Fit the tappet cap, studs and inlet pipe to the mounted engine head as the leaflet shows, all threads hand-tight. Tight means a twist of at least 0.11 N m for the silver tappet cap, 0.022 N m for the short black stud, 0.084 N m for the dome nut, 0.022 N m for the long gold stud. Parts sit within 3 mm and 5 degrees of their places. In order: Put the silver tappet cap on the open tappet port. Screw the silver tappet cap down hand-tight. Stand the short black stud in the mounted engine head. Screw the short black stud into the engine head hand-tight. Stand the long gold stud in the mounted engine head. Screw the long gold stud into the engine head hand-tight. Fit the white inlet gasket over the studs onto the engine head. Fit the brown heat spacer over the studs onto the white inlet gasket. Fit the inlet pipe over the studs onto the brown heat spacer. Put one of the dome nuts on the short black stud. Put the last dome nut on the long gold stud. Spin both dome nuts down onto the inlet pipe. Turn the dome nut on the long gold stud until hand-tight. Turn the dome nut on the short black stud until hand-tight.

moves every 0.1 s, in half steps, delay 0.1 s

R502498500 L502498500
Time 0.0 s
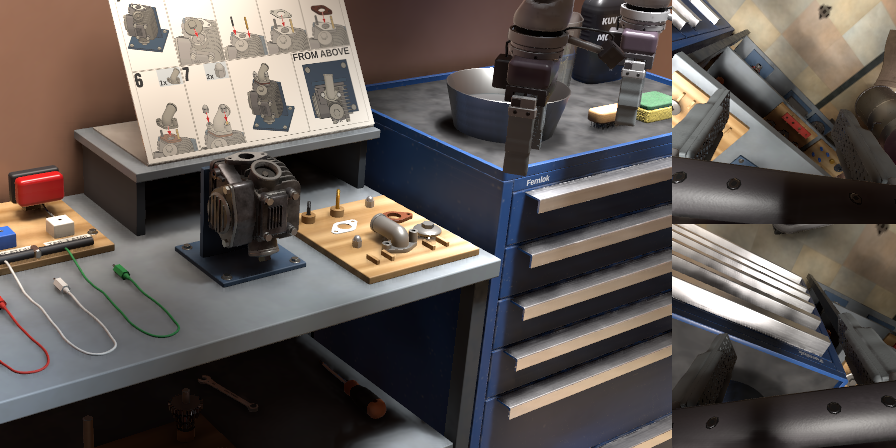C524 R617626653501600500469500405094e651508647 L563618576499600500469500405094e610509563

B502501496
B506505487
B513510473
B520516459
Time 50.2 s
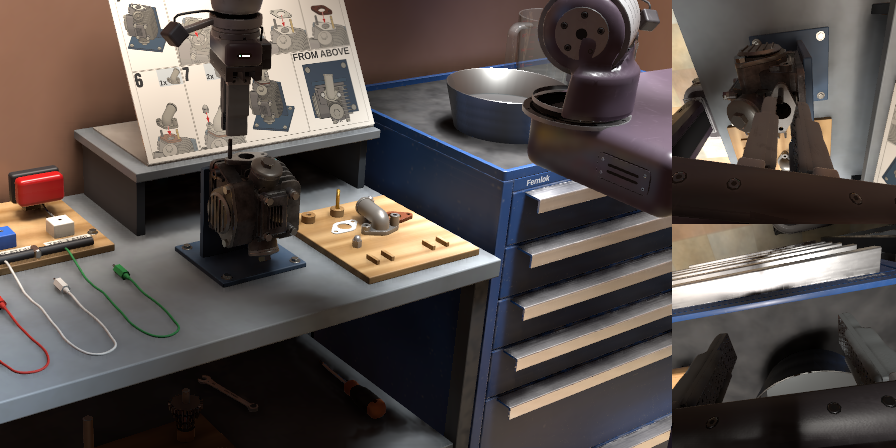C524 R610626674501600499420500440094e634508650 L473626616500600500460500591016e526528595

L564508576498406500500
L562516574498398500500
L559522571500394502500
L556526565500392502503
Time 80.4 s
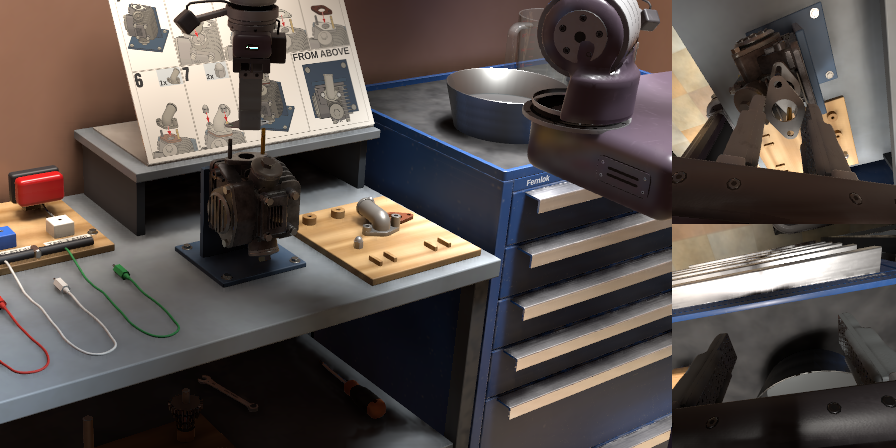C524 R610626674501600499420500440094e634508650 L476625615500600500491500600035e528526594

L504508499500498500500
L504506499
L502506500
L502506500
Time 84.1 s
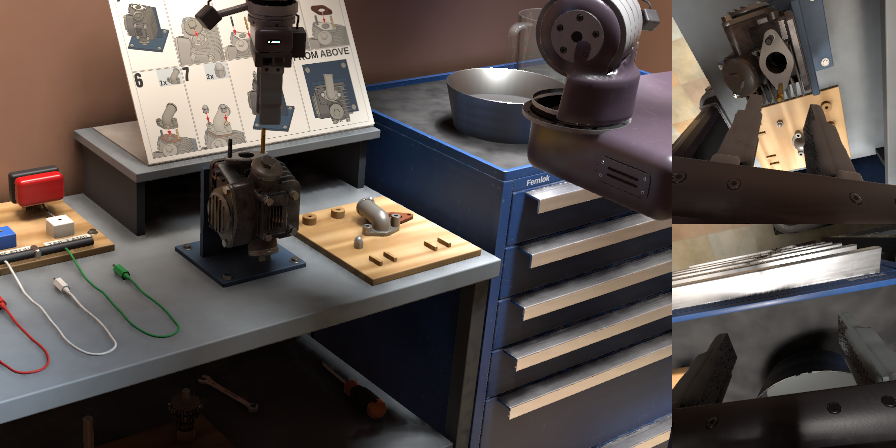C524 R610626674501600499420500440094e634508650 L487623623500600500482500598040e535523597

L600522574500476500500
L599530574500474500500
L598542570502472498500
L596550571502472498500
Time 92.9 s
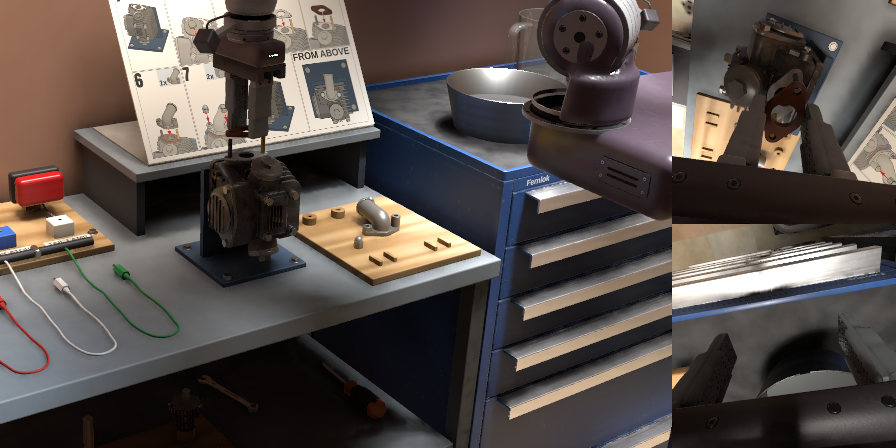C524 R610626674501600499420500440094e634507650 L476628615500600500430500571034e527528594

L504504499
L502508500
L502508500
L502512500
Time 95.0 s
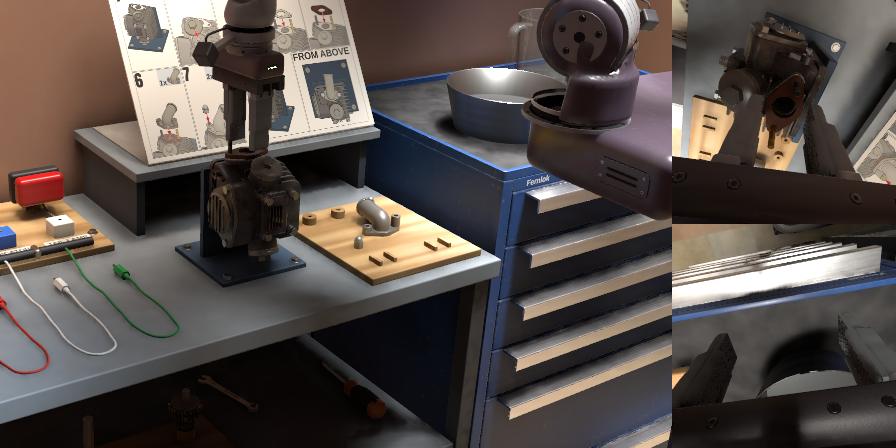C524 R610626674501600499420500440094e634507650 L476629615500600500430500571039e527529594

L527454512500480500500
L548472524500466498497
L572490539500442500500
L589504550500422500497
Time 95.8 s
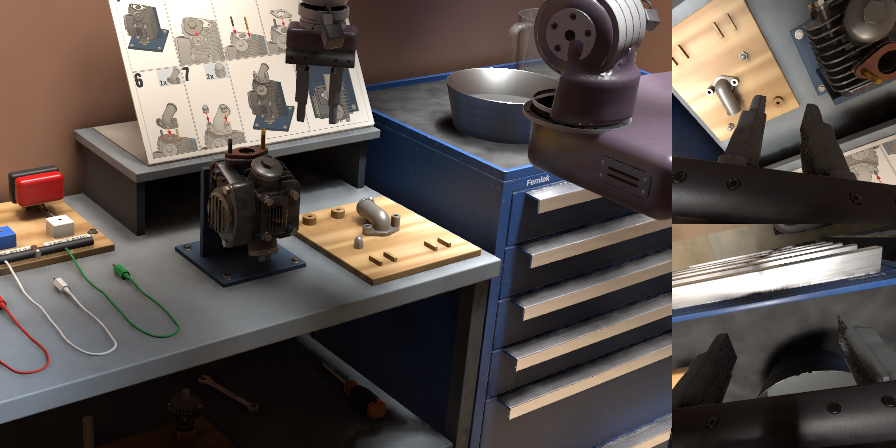C524 R610626674501600499420500440094e633507650 L504628631499600500401499483034e543521601

L581538543502398498500
L579544542502396500497
L577550540502396500500
L577558540502396500500
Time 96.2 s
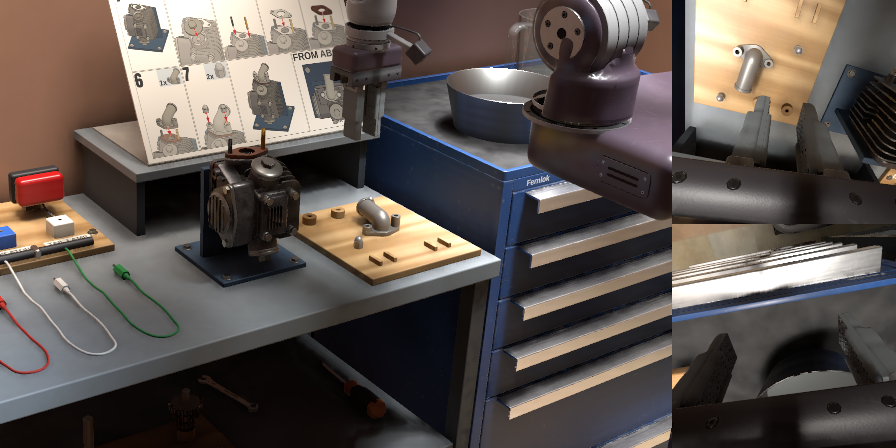C524 R610626674501600499420500440094e633507650 L520637640500600500439500421027e548524608

L574572537500402500500
L565582535500410500497
L546580524502430500500
L526568515502452502500
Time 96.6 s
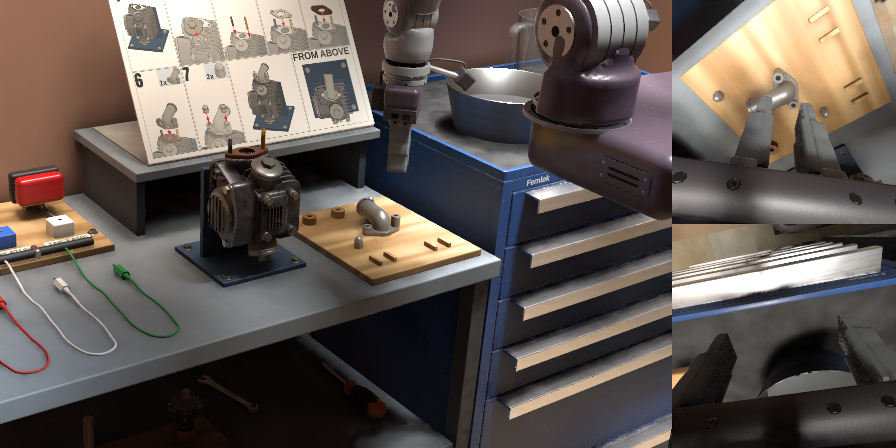C524 R610626674501600499420500440094e633507650 L533653647500600499497499400024e550534619

L513550503502472500500
L504532501
L502516498
hold
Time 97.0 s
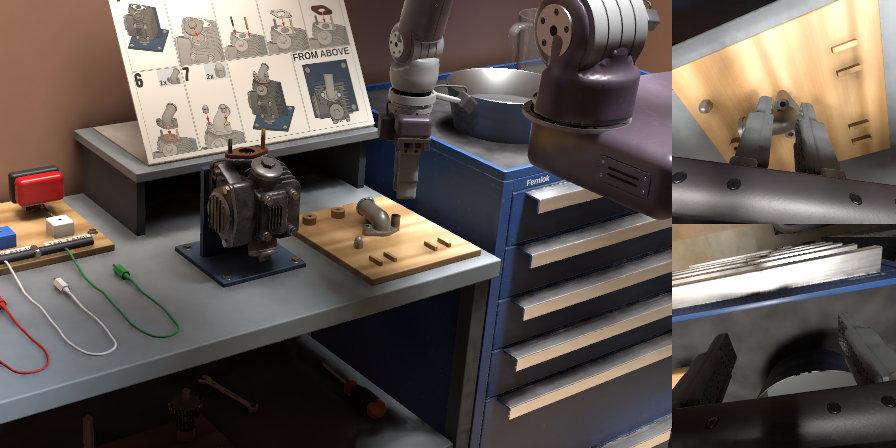C524 R610626674501600499420500440094e634507650 L534661648500600499510499400024e549540622

hold
hold
L500512498500500502500
L498528498
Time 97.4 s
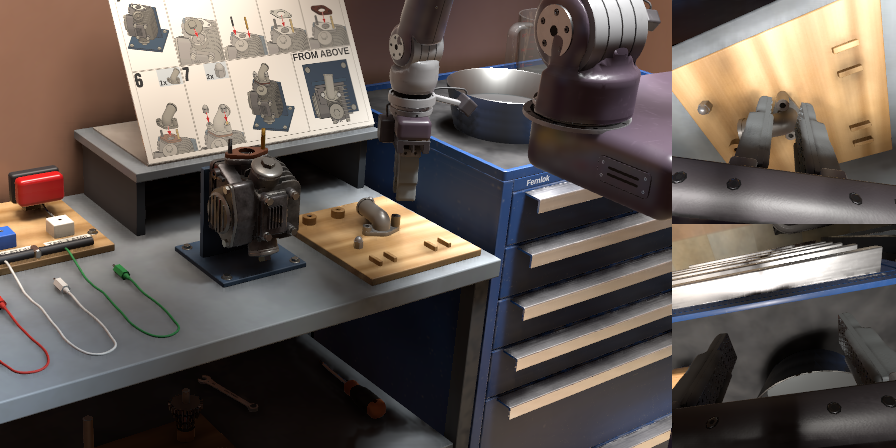C524 R610626674501600499420500440094e634507650 L534662648500600500510500400024e549541623

L500542498
L500546500
L502540498502500500500
L502526498
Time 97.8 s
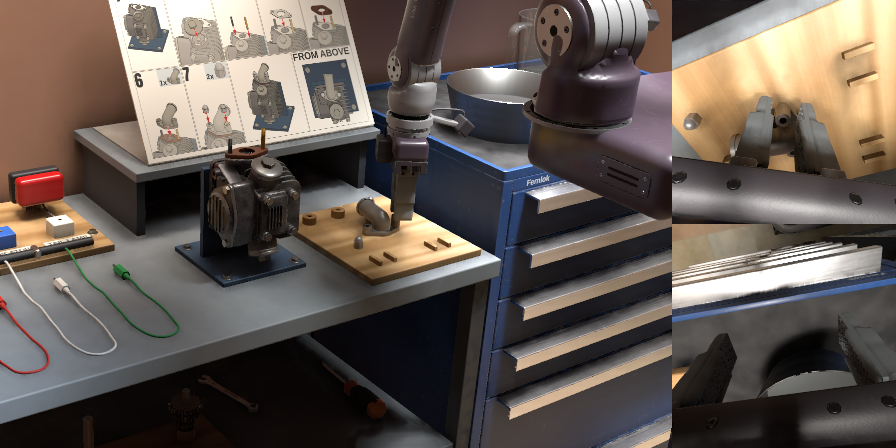C524 R610626674501600499420500440094e634507650 L534671648500600500510500400024e547548626

L502514498
hold
L500500500
L500498500500500500476
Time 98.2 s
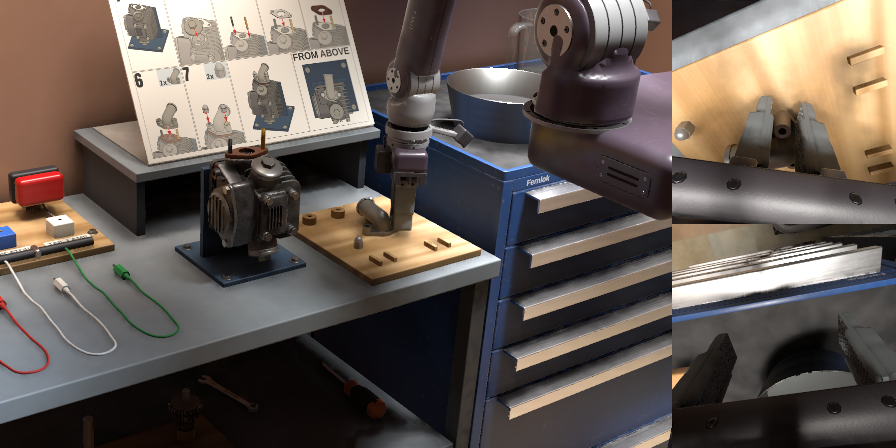C524 R610626674501600499420500440094e634507650 L534673648500600500510500400024e547550626

hold
hold
hold
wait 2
L502484498
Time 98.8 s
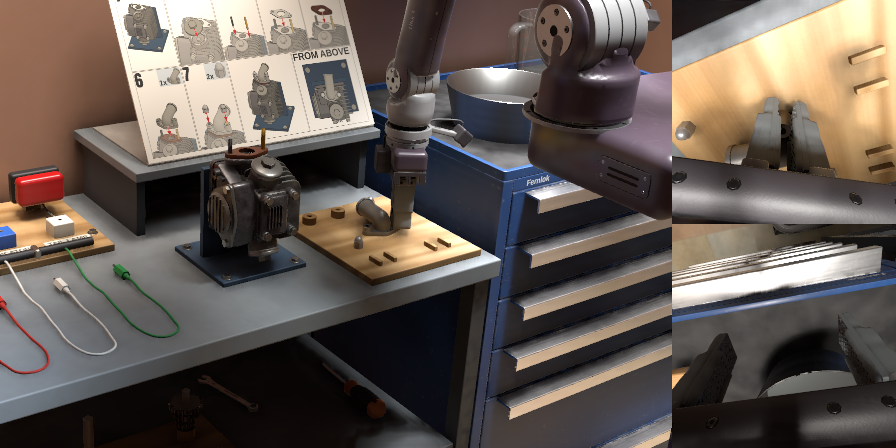C524 R610626674501600499420500440094e634507650 L534673648500600500510500400013e547550626

Re498500500 L500466498e511476483
L495442497
L490424492
L478406482
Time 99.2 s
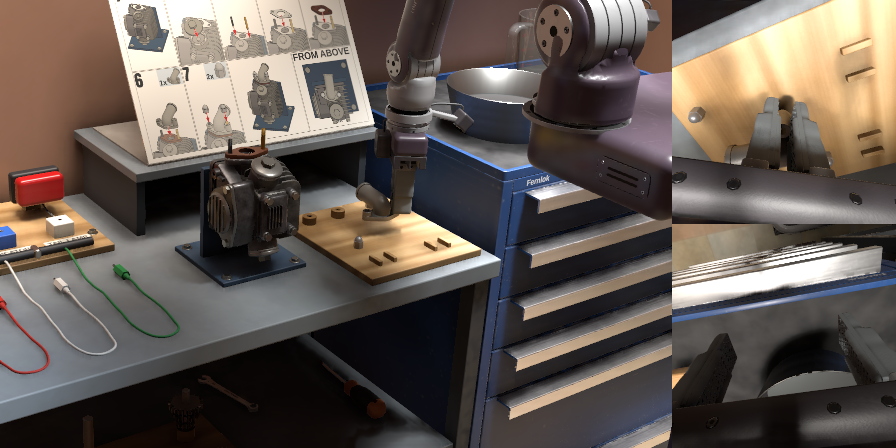C524 R610626674501600499420500440094e633507650 L533662647500600501510501400013e548542621

L464398475
L450398468498498500500
L440402462
L432410460498498500500
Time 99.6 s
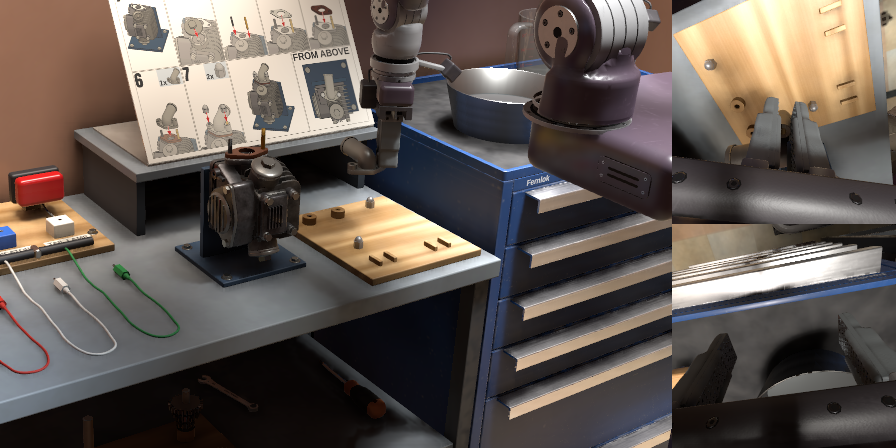C524 R610626674501600499420500440094e633507650 L523642641500600501510501401013e548527610

L425416457
L420424452
L417430449498498500500
L412436446
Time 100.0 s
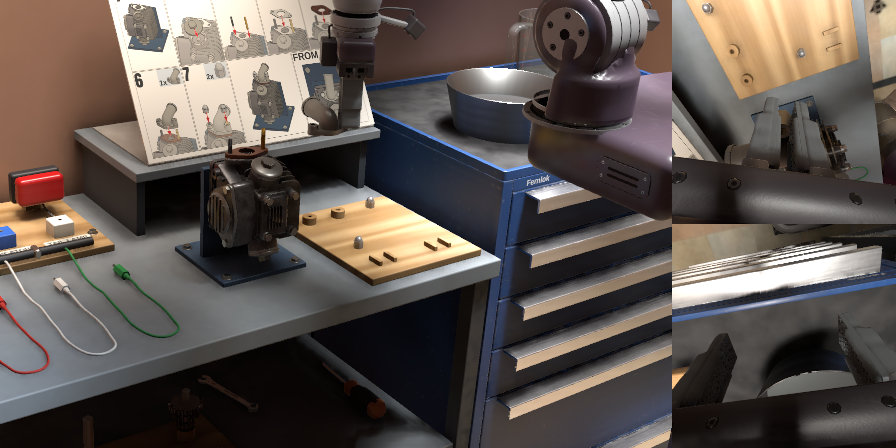C524 R610626674501600499420500440094e633507651 L506626632500600501511501401013e545519600

L410444446
L413458448
L424476451
L443498464
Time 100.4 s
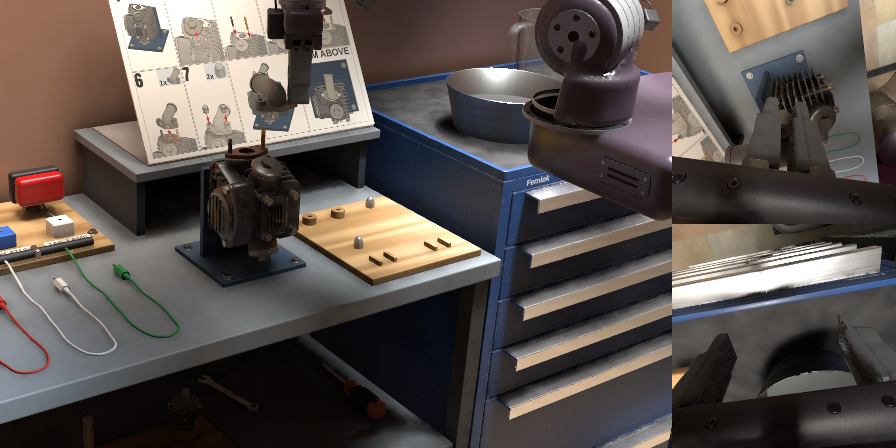C524 R610626674501600499420500440094e633507650 L489617622500600500512500401013e538519594

L462516476
L483524487
L497522497
L502512500
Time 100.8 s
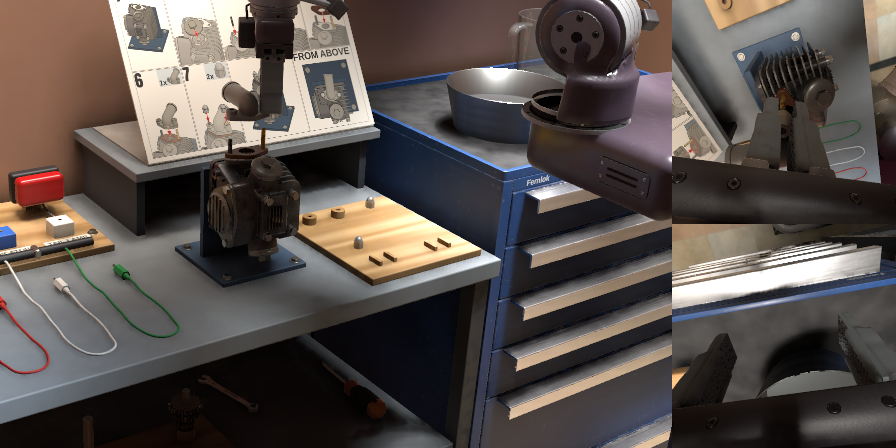C524 R610626674501600499420500440094e633507650 L483621619500600500512500401013e534522594

hold
hold
L502504498500502500500
L502508498500504500500
L502510498
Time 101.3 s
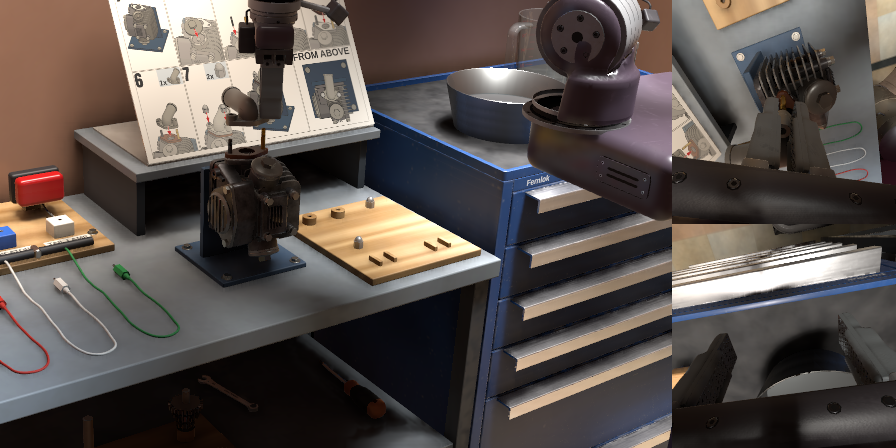C524 R610626674501600499420500440094e633507650 L483623618500600500511500401013e533523594

L502508500
L502508500
L502506500
L502506500
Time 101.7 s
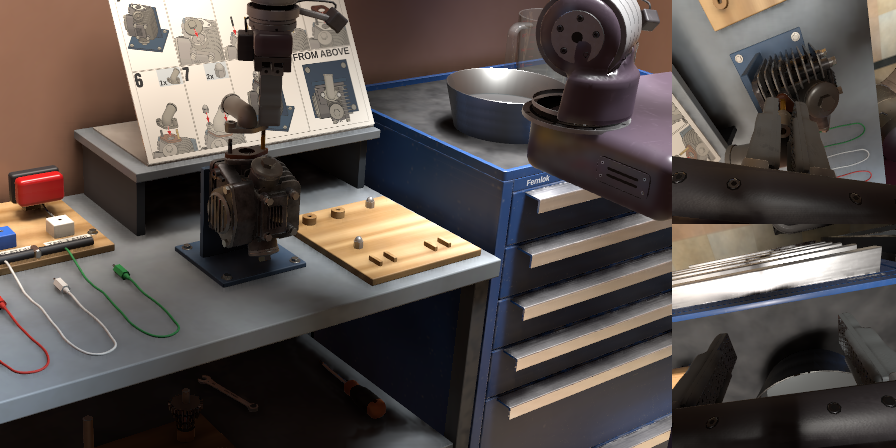C524 R610626674501600499420500440094e633507650 L483625618500600500510500400013e532524595

L502508500
L502514500
L502518500
L502522500
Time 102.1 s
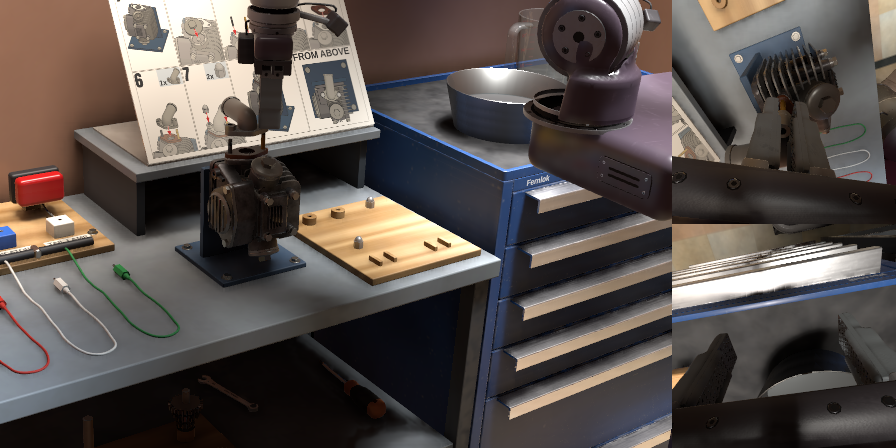C524 R610626674501600499420500440094e633507651 L483626618499600500510500400013e531525595

L502522500
L502518500
hold
hold
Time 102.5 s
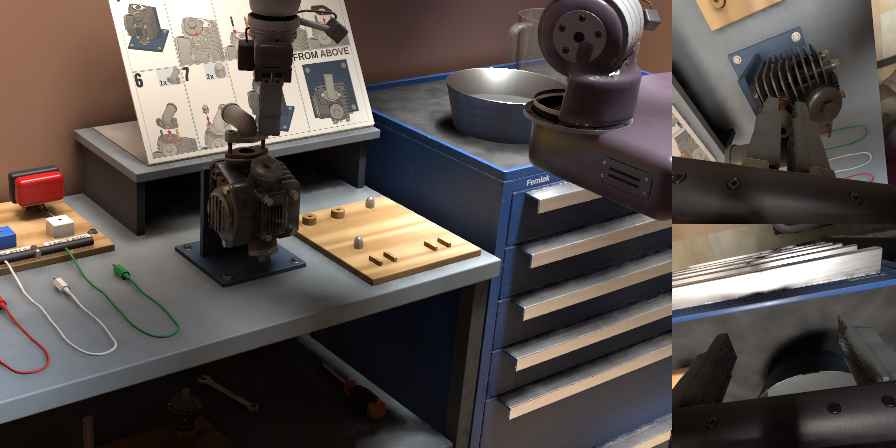C524 R610626674501600499420500440094e633507651 L483628618499600500510500400013e531526595

hold
L502514500
L502520500
L502524500
L502524500
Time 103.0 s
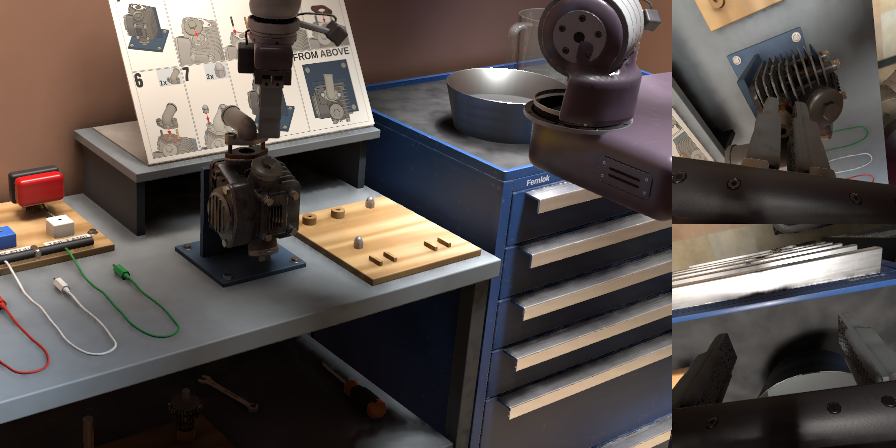C524 R610626674501600499420500440094e633507651 L483630618499600500510500400013e530527596

L502520500
L502516500
hold
hold
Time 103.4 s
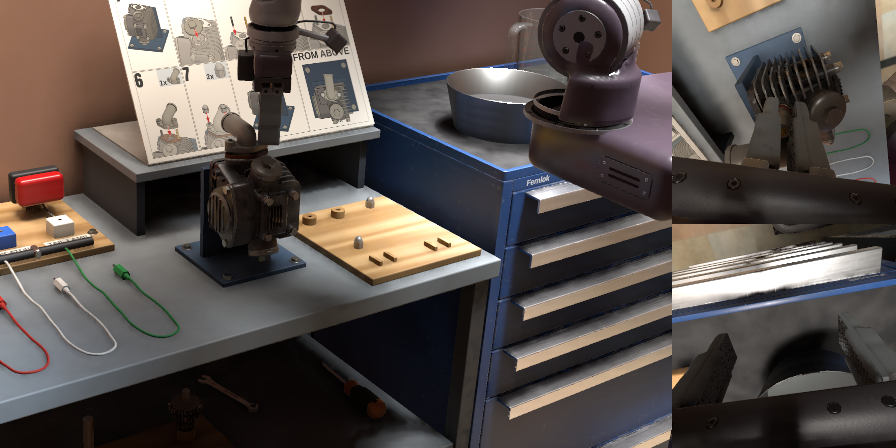C524 R610626674501600499420500440094e633507651 L483632618499600500510500400013e530528596

hold
L502514500
L502518500
L502518500
L502518500
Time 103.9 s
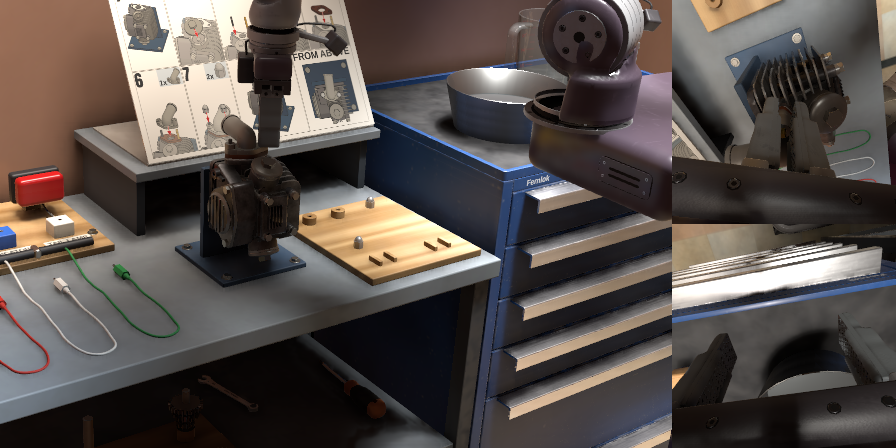C524 R610626674501600499420500440094e633507651 L483632618499600500510500400013e529528596

hold
hold
L502508500
L502500500502500498510
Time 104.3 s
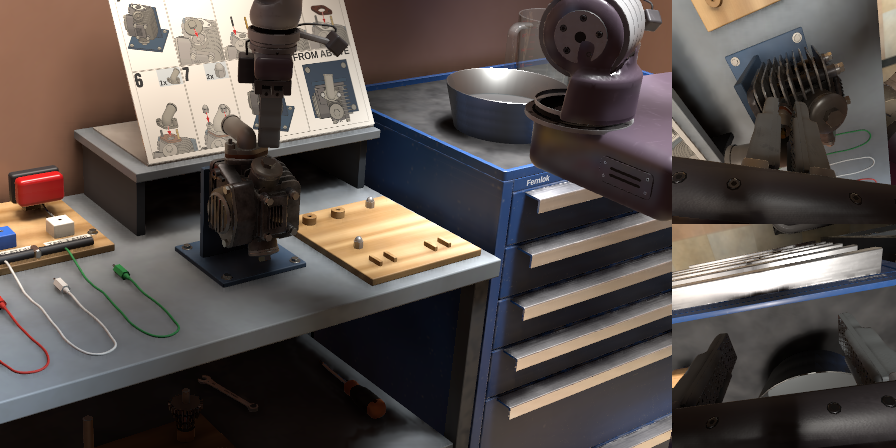C524 R610626674501600499420500440094e633507651 L483632618499600500510500400013e529528596

L502498500502500498509
L502498500500500498500
hold
L504496499
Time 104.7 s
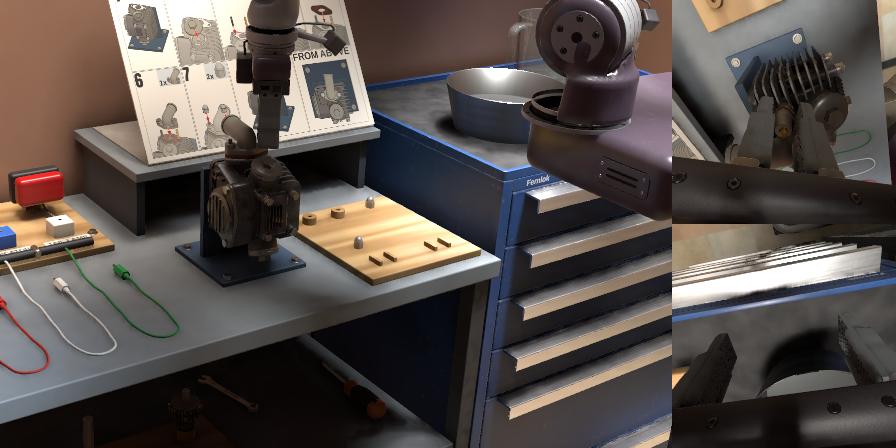C524 R610626674501600499420500440094e633507650 L483632619500600500510500400022e529528596

L504482499
L504468499
L504458501500498500500
L510456508500496500500
